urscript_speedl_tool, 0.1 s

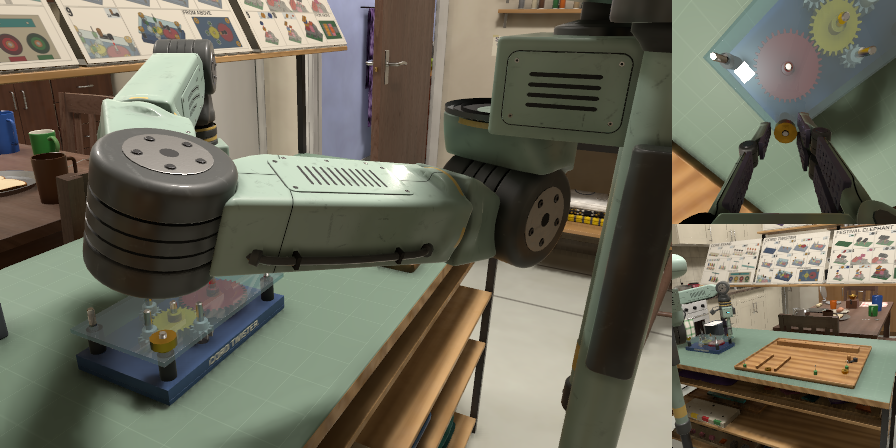R -189 302 696, 0 100 1, -92 1 -39, 33. Base. Camera 384, 0 36 93, 100 0 0

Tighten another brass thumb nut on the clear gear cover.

speedl(in_tool([-0.004, 0.005, -0.004, 0.00, 0.00, -1.03]), a=5)
rq_move(169)
set_base([0.000, 0.000, 0.00])
